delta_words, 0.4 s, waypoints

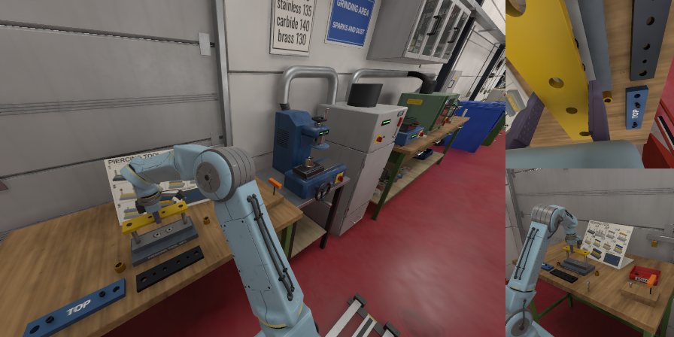R -338 446 442, -1 100 1, 56 1 -83, 54. Base. Camera 585, 0 48 88, 100 0 0

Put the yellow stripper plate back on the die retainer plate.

R right 1 down 42 tipaway 0 close 10
